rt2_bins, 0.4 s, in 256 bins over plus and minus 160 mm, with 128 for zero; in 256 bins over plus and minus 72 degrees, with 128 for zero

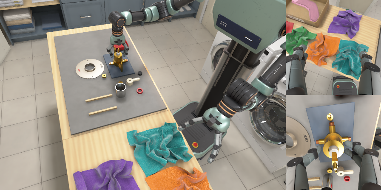R 459 -483 99, 0 0 -100, -94 35 0, 56, tips 0 -38 145, 12 36 147, -12 36 146. L 603 239 269, 58 0 -82, 0 -100 0, 126, tips 0 75 145, 12 -74 147, -12 -74 147. Base. Camera 994 346 933, -43 -46 -78, -78 62 7

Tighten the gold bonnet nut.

0 128 128 128 128 128 132 143 128 130 128 128 127 128 128 126 128 128 128 128 128 128 128 0 128 128 128 128 128 128 128 128 128 128 128 128
